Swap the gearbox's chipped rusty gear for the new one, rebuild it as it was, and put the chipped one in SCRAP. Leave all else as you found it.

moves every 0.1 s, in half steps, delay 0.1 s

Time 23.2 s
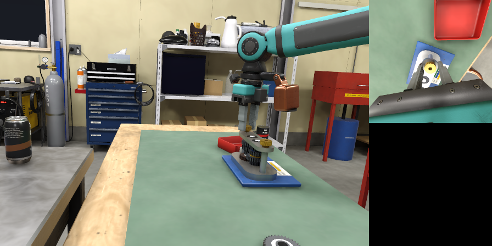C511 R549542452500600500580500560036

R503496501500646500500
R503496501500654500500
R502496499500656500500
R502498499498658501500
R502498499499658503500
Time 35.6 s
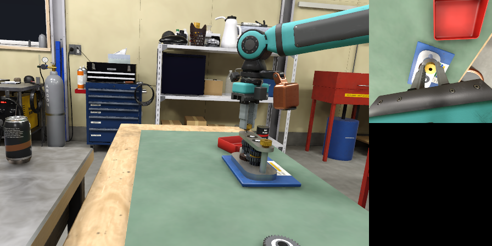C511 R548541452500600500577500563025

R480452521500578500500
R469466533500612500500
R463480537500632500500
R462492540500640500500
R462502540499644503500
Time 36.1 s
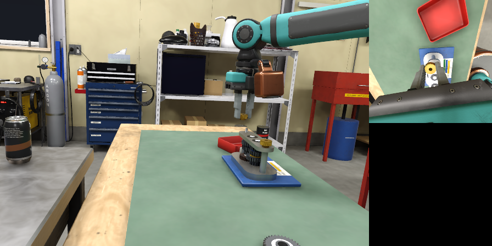C511 R544534456501600500598500520025

R462510540499646503500
R460518541501646502500
R460532541500646500500
R460550541500644500500
R466582535501628502500
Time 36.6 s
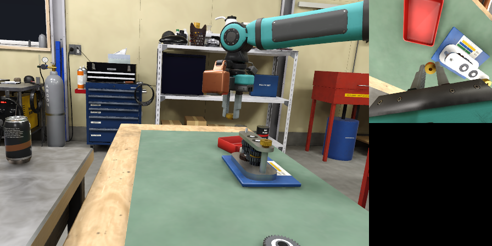C511 R537536463500600500574500433025

R473610528501606502500
R484628518501570502500
R492630510
R498608504
R500580500501506502500
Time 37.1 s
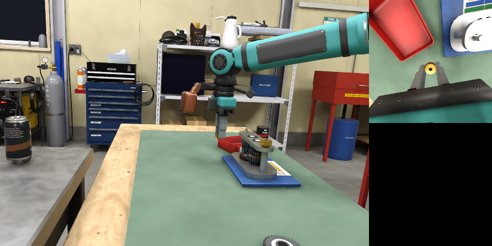C511 R531556469500600500519500402025

R502546499
R503522498500502500515
R503508501500500500500
hold
hold
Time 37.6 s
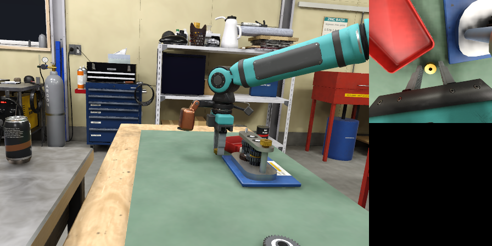C511 R531566469500600500516500401040

hold
R503496498
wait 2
R502496499
R502494499
R502480499
R502458499
R503420498500504500500
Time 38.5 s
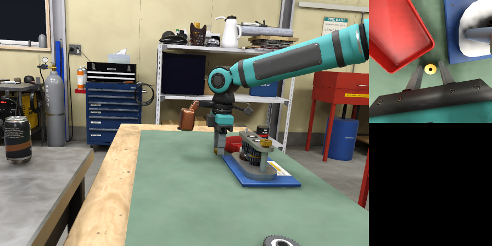C511 R531566469500600500516500401040

R506386491500514500500
R514368474500544500500
R522368454500576500500
R528394435500608500500
R533420424500628500500
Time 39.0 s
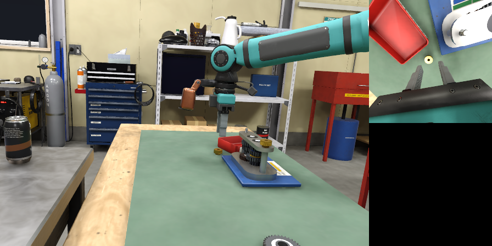C511 R532548466500600500500500400040

R536450418500640500500
R538470414498646501500
R538484414498648501500
R540492413500648500500
R538496414500648500500
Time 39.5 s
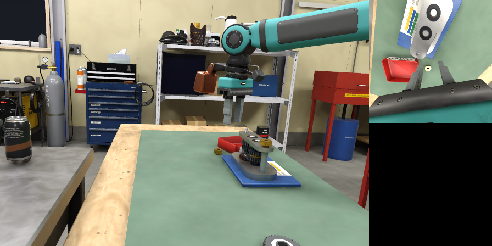C511 R538538452500600500423500436040

R538496414500648500500
R537496412500648500500
R538496414500648500500
R538496414500648500500
R538498414498648501500
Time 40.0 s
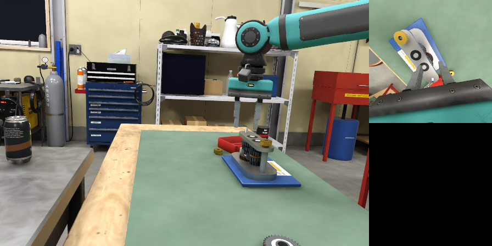C511 R544537437500600500401500517040

R538498414498646501500
R538498416498642501500
R532498430497620499500
R525496444497592499500
R515496465499558498500
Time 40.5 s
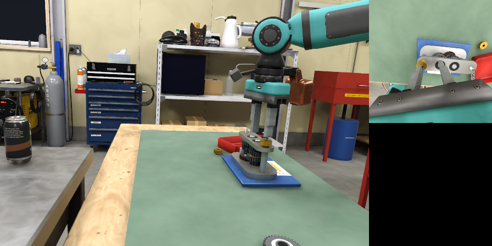C511 R551538420500600501463499593040

hold
hold
hold
hold
hold
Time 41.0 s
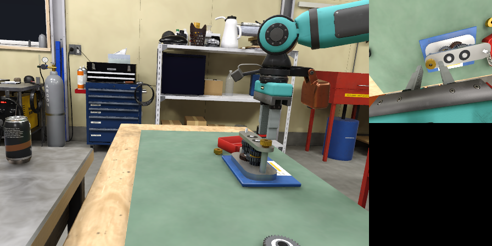C511 R553538416501600500487500599040

R503508501
R503518501
R503528501
R503528501
R503522498
R503514498
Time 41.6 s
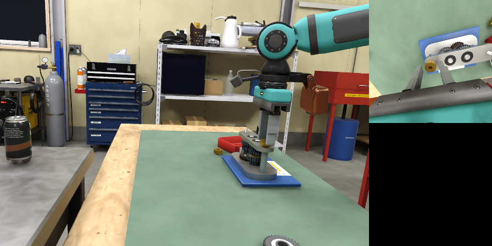C511 R553542416501600500487500599040

hold
hold
hold
R503496501498500501460
hold
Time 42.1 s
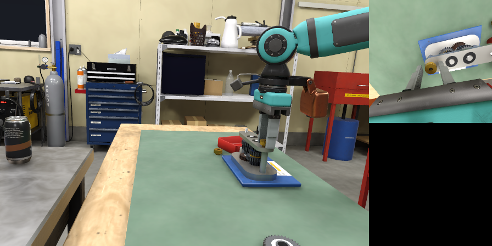C511 R553543416501600500487500599040

hold
hold
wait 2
R502496499501466502500
R502496499501428502500
R502496499501388502500
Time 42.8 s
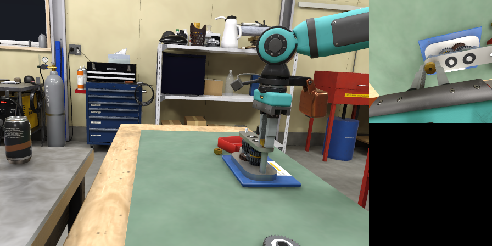C511 R553543416500600500486500599025

R502496499501364502500
R502496499501352502500
R502496499501346502500
R502496499501344502500
R502496499501344502500
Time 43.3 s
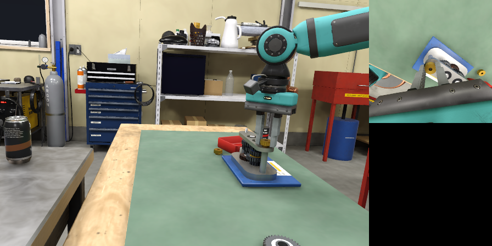C511 R553543416501600500412501548025

R502496499501342502500
R502496499501342502500
R502496499501342502500
R502496499501342502500
R502496499501342502500
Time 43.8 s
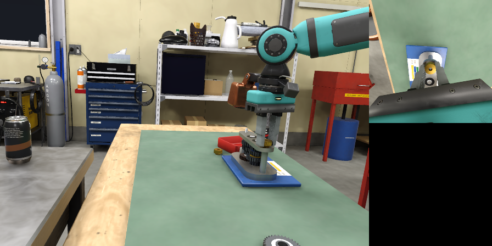C511 R553543416501600500413501451025

R502496499501342502500
R502496499501344502500
R502496499501344502500
R502496499501344502500
R502496499500342500500
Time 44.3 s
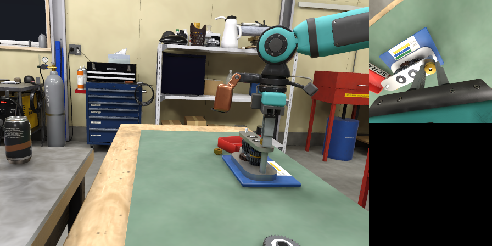C511 R553543416500600500496500400025

R502496499500342500500
R502496499500342500500
R502496499500342500500
R502496499500342500500
R502496499500342500500
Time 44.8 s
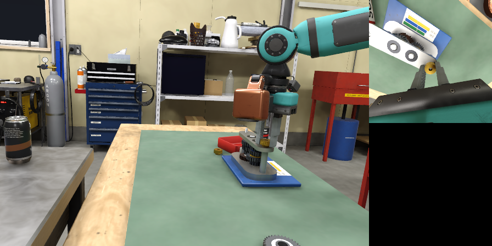C511 R553543416500600500583500445025

R503496498500342500500
R503496498500344500500
R503496498500344500500
R503496498500352500500
R503496498500362500500
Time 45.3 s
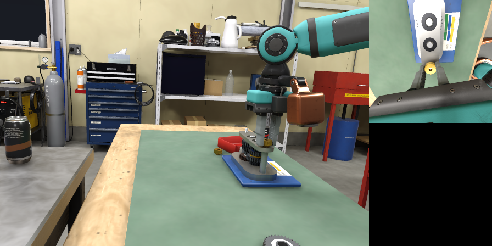C511 R553543416500600500591500541025

R503496498500396500500
R502496499500434500511
hold
hold
hold
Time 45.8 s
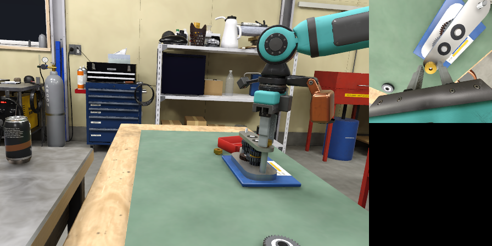C511 R553543416500600500556500583036

hold
hold
R504498499500530500500
R503498498500562500500
R503498498500602500500
R502498499500630500500
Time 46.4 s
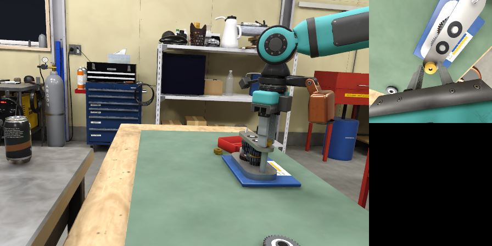C511 R553543416500600500567500574036

R503498501500646500500
R503496501500654500500
R503496501501656502500
R502496499499656503500
R502498499499656503500
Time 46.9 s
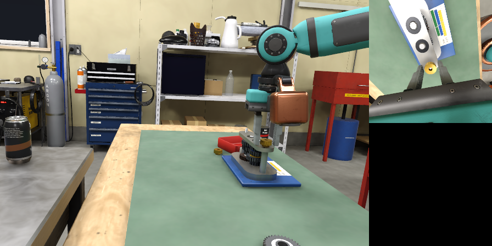C511 R553543416501600500599499489036

R503498498498658501500
R503498501498658501500
R502496499500658500500
R502496499500658500500
R503496498500658500500
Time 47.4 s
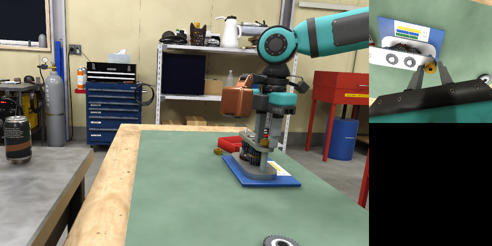C511 R553543416500600500543500410036

R503498498501658502500
R504498499501656502500
R503498501501656502500
R503496501500656500500
R502496499500658500500
